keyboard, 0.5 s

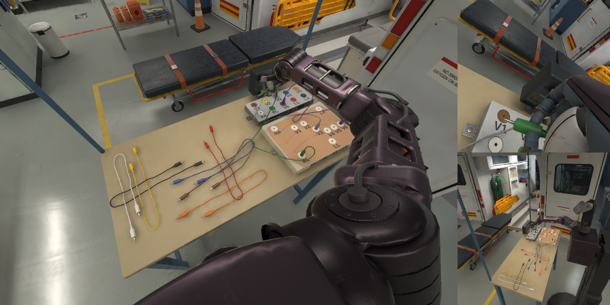R 141 472 576, -3 100 1, -21 -2 98, 2, tips 14 29 89, 16 48 92, 6 38 53, -9 36 47, -18 35 43. Base. Head -28 57. Camera 1494, 0 84 54, 100 0 0

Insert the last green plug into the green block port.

> d52 f41 w49 i11 q3 l39 x2
